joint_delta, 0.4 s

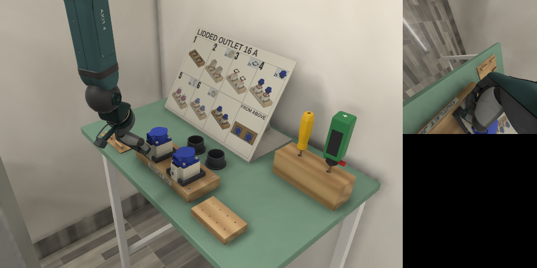R joints 51 68 110 -30 -78, 334 -392 46, -27 -61 -75, 89 14 -43, 0, tips 18 39 106, 19 51 107, 6 43 74. Torso joints 838. Base. Camera -430 -175 608, 76 -37 -54, -44 -90 1

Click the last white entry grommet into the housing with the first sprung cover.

R497494514492503501t500503498i500498498m501500498 B500500500
